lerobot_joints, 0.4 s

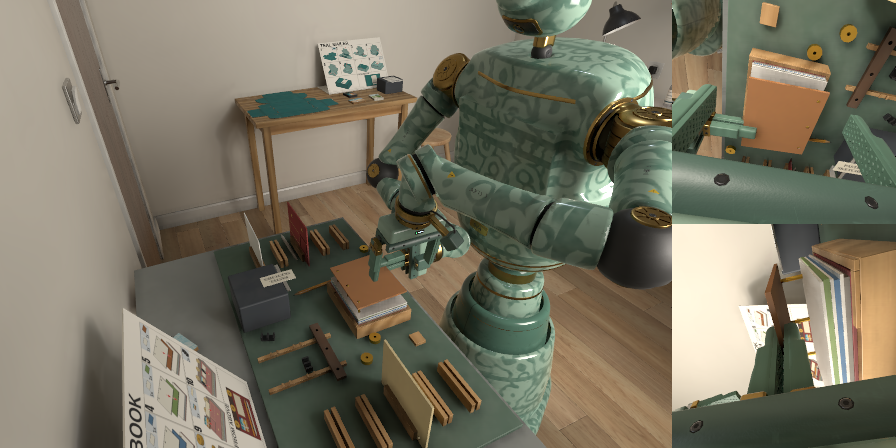R joints 45 17 -107 105 -9 -128 57, 408 -30 91, 100 0 -3, -4 -1 -100, 3. L joints 95 39 -89 113 119 -97 12, 442 111 206, 0 -18 -98, 100 -1 0, 110. Torso joints 307. Base. Camera 799 627 699, -33 -77 -54, -91 41 -2
{"right_j1.pos": 44.6, "right_j2.pos": 16.6, "right_j3.pos": -106.8, "right_j4.pos": 105.1, "right_j5.pos": -9.3, "right_j6.pos": -128.4, "right_j7.pos": 56.5, "right_grip.pos": 3, "left_j1.pos": 94.7, "left_j2.pos": 39.1, "left_j3.pos": -88.5, "left_j4.pos": 112.9, "left_j5.pos": 119.0, "left_j6.pos": -96.6, "left_j7.pos": 12.4, "left_grip.pos": 100, "t1.pos": 307.5, "forward.pos": 0.0, "left.pos": 0.0, "turn_left.pos": 0.0}

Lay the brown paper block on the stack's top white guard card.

{"right_j1.pos": 44.2, "right_j2.pos": 16.4, "right_j3.pos": -107.0, "right_j4.pos": 104.0, "right_j5.pos": -9.8, "right_j6.pos": -127.9, "right_j7.pos": 57.1, "right_grip.pos": 0, "left_j1.pos": 94.7, "left_j2.pos": 39.1, "left_j3.pos": -88.5, "left_j4.pos": 112.9, "left_j5.pos": 119.0, "left_j6.pos": -96.6, "left_j7.pos": 12.4, "left_grip.pos": 100, "t1.pos": 307.5, "forward.pos": 0.0, "left.pos": 0.1, "turn_left.pos": 0.0}
